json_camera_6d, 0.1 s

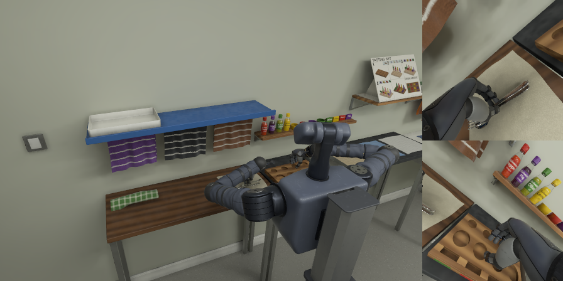R 504 143 1561, -6 81 59, -38 -56 73, 26, tips 16 27 125, 21 67 126, 5 67 125, -13 68 121, -27 70 109. L 217 254 1550, -5 91 42, 42 40 -81, 2, tips 16 -39 125, 24 -56 125, 6 -55 125, -10 -43 56, -22 -41 51. Base. Camera 1816, -1 -89 -45
{"right": {"position": [0.504, 0.143, 1.561], "rotation": [-0.924, 0.182, -0.336, -0.378, -0.563, 0.735], "gripper": 0.026, "thumb": [0.016, 0.027, 0.125], "index": [0.021, 0.067, 0.126], "middle": [0.005, 0.067, 0.125], "ring": [-0.013, 0.068, 0.121], "little": [-0.027, 0.070, 0.109]}, "left": {"position": [0.217, 0.254, 1.550], "rotation": [0.906, -0.136, 0.401, 0.421, 0.400, -0.814], "gripper": 0.002, "thumb": [0.016, -0.039, 0.125], "index": [0.024, -0.056, 0.125], "middle": [0.006, -0.055, 0.125], "ring": [-0.010, -0.043, 0.056], "little": [-0.022, -0.041, 0.051]}, "base": [0.000, 0.000, 0.000]}

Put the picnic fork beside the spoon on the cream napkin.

{"right": {"position": [0.504, 0.143, 1.561], "rotation": [-0.924, 0.182, -0.336, -0.378, -0.563, 0.735], "gripper": 0.026, "thumb": [0.015, 0.027, 0.125], "index": [0.021, 0.067, 0.126], "middle": [0.005, 0.068, 0.125], "ring": [-0.013, 0.068, 0.121], "little": [-0.027, 0.070, 0.109]}, "left": {"position": [0.217, 0.257, 1.552], "rotation": [0.906, -0.136, 0.401, 0.421, 0.400, -0.814], "gripper": 0.000, "thumb": [0.018, -0.056, 0.119], "index": [0.022, -0.048, 0.122], "middle": [0.005, -0.047, 0.121], "ring": [-0.010, -0.042, 0.056], "little": [-0.021, -0.041, 0.052]}, "base": [0.000, 0.000, 0.000]}
